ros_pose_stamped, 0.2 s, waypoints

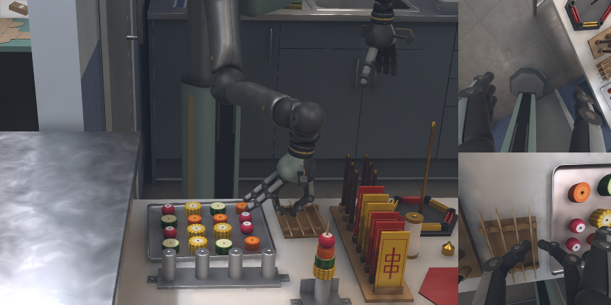R 484 -514 58, -10 -9 -99, -74 -66 14, 10, tips 0 -15 145, 23 99 132, 0 13 146, -23 99 132. L 481 -61 280, 0 0 -100, 0 -100 0, 126, tips 0 76 145, 23 -74 147, 0 -74 147, -23 -74 147. Base. Camera 1195 -1807 855, -52 75 -41, 82 57 2
right_pose: {position: {x: 0.4841, y: -0.5136, z: 0.0578}, orientation: {x: 0.911, y: -0.406, z: -0.028, w: 0.064}}
right_gripper: {position: 0.0101}
right_thumb: {thumb_x: 0.0000, thumb_y: -0.0149, thumb_z: 0.1451}
right_index: {index_x: 0.0230, index_y: 0.0993, index_z: 0.1321}
right_middle: {middle_x: 0.0000, middle_y: 0.0129, middle_z: 0.1465}
right_ring: {ring_x: -0.0230, ring_y: 0.0993, ring_z: 0.1321}
left_pose: {position: {x: 0.4811, y: -0.0615, z: 0.2800}, orientation: {x: -1.000, y: 0.000, z: 0.001, w: 0.000}}
left_gripper: {position: 0.1261}
left_thumb: {thumb_x: 0.0000, thumb_y: 0.0757, thumb_z: 0.1449}
left_index: {index_x: 0.0230, index_y: -0.0741, index_z: 0.1465}
left_middle: {middle_x: 0.0000, middle_y: -0.0741, middle_z: 0.1465}
left_ring: {ring_x: -0.0230, ring_y: -0.0741, ring_z: 0.1465}
base: {forward: 0.0000, left: 0.0000, turn_left: 0.000}

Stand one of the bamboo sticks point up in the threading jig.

right_pose: {position: {x: 0.4798, y: -0.5084, z: 0.0499}, orientation: {x: 0.911, y: -0.407, z: -0.025, w: 0.063}}
right_gripper: {position: 0.0097}
right_thumb: {thumb_x: 0.0000, thumb_y: -0.0148, thumb_z: 0.1452}
right_index: {index_x: 0.0230, index_y: 0.1029, index_z: 0.1289}
right_middle: {middle_x: 0.0000, middle_y: 0.0126, middle_z: 0.1466}
right_ring: {ring_x: -0.0230, ring_y: 0.1029, ring_z: 0.1289}
left_pose: {position: {x: 0.4817, y: -0.0615, z: 0.2802}, orientation: {x: -1.000, y: 0.000, z: 0.001, w: 0.000}}
base: {forward: 0.0000, left: -0.0001, turn_left: 0.000}
